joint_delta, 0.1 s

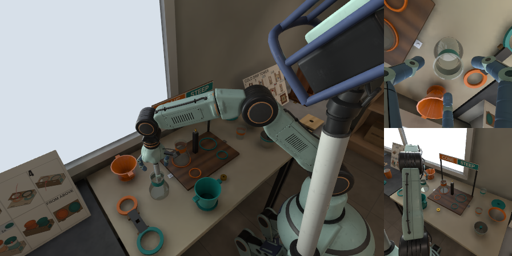R joints -45 35 66 -9 71 -49, 420 423 151, 1 0 -100, -12 99 0, 84, tips 0 -50 146, 43 25 146, -43 24 146. Torso joints 169. Base. Camera -103 675 841, 59 -49 -64, -64 -77 0

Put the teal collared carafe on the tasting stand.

R502506511500483500501t500500500i501500500m499500500 B500500500
